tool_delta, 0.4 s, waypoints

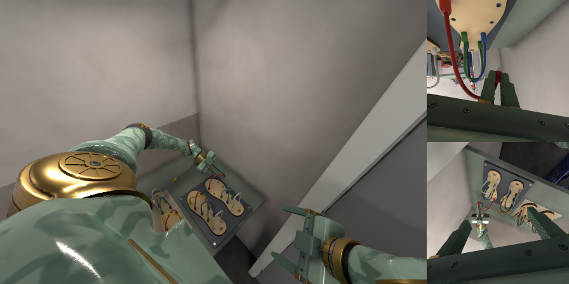R 175 401 136, -31 76 57, -37 46 -81, 100. L 43 582 458, 77 50 -39, 59 -32 74, 11. Base. Head 46 39. Camera 707, 0 63 78, 100 0 0

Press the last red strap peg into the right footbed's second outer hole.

R500500500500499501500 L529490520510522466489 B500500501
